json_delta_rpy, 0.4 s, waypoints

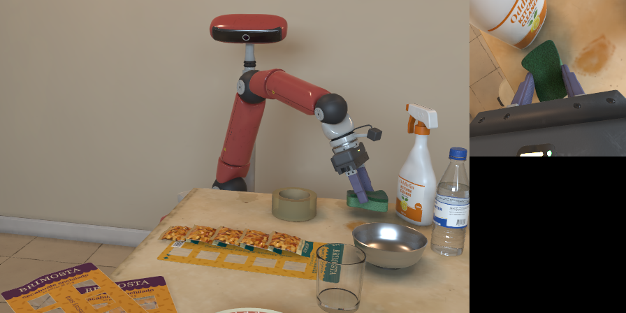R 618 46 49, 40 21 -89, 48 -88 1, 47. Camera 1454 -856 463, -82 51 -26, 53 85 1

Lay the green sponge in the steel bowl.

{"arm": {"position": {"x": 74.1, "y": -60.5, "z": 28.7}, "rotation": {"roll": 0.4, "pitch": -3.0, "yaw": -12.7}, "grip": 0.41}}
